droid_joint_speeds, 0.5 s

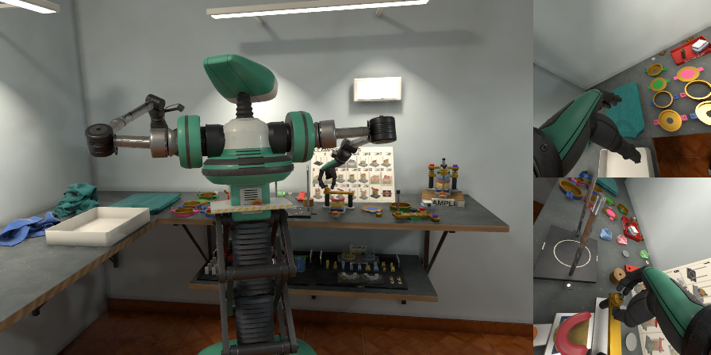R joints 81 109 -91 117 115 -45 -48, 357 -412 114, 0 0 -100, 75 66 0, 31, tips 14 25 124, 24 71 125, 6 71 125, -10 42 58, -21 40 53. L joints 83 95 -48 130 87 -82 37, 397 332 336, 0 1 -100, -100 -1 0, 96, tips 15 12 123, 21 -106 124, 4 -106 125, -13 -107 122, -28 -104 102. Torso joints 264. Base. Camera -1461 140 523, 97 -14 -19, -15 -99 -3

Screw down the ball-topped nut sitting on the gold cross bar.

[0.05, -0.70, 0.12, -0.74, 0.24, -1.33, -1.76, 0.66, 0.002, -0.001, 0.000, -0.002, 0.000, 0.000, 0.000, -0.002, 0.002, 0.000, -0.002, 0.007, 0.000, 0.000, 0.002, 0.00, 0.01, 0.00, 0.00, 0.00, 0.00, 0.00, 0.00, 0.000, 0.000, 0.000, 0.000, 0.000, 0.000, 0.000, 0.000, 0.000, 0.000, 0.000, 0.000, 0.000, 0.000, 0.000, 0.000, 0.000, 0.000, 0.000]
